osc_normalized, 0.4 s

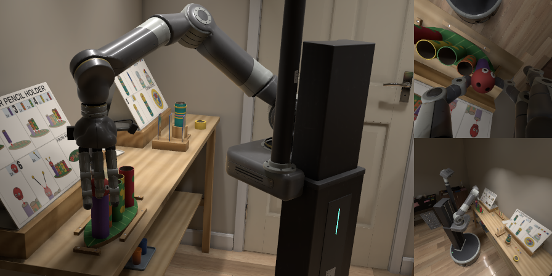R 136 599 152, -2 -2 -100, -92 39 1, 46, tips 0 -35 176, 30 94 177, 0 33 178, -30 104 173. Base. Camera -850 1088 612, 73 -62 -29, -63 -77 4

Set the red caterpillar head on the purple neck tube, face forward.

[-0.004, -0.002, -0.002, 0.000, 0.000, 0.000, 0.57, 0.000, -0.100, 0.023, 0.000, 0.000, 0.000, 0.000, 0.150, 0.039, 0.000, -0.016, 0.015, 0.000, 0.000, 0.000]
